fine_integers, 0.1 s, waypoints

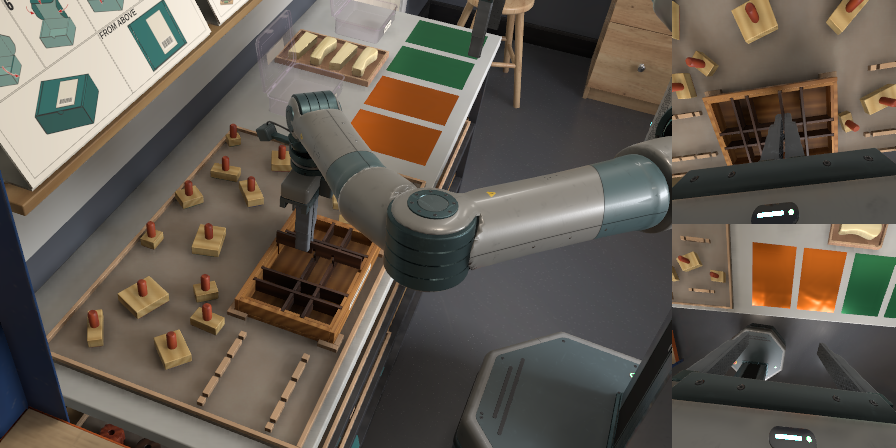R 482 -202 261, 0 0 -100, 0 -100 0, 128. L 618 332 70, 0 0 -100, 5 -100 0, 4. Base. Camera 251 1202 953, 25 -70 -66, -91 -40 8
48181,-20197,26113,31409,-11,-34,12800,61846,33246,7019,-31376,-828,-49,413,0,0,0

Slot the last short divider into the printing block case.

48198,-20206,26102,31412,-10,-19,12800,61846,33246,6019,-31366,-783,-89,13,1,11,-9
